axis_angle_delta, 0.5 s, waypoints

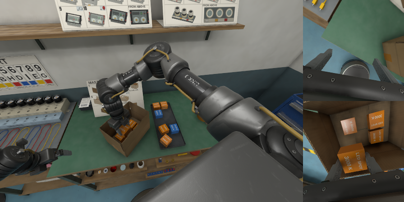R 491 -65 191, -8 -4 -100, 47 -88 0, 57. L 485 269 202, 31 -10 -94, -3 -99 10, 110. Base. Head -29 45. Camera 121 -39 760, 61 -34 -71, -49 -87 0

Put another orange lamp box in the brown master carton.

right position: 0.0 0.0 -13.1; rotation: 0.57 -0.82 0.04 0.2; gripper: 4.8
left position: 0.0 0.0 0.0; rotation: 0.51 0.71 -0.48 0.2
base: 0.0 0.0 0.0
